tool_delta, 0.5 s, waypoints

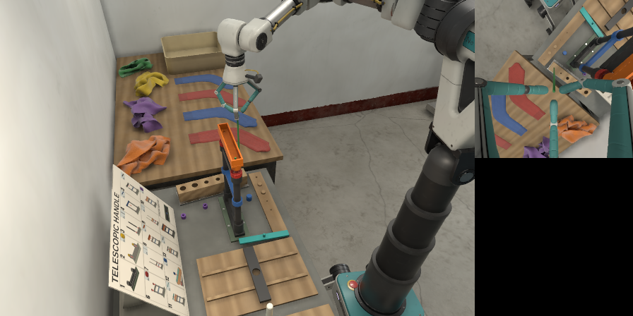R -8 642 956, 3 100 -1, -89 2 -46, 24, tips 0 -18 167, 16 9 167, -16 9 167. Base. Camera 951, -1 65 76, 100 2 0

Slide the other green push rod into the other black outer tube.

R500500523499500500499t500500500i500500500m500500500 B500500500
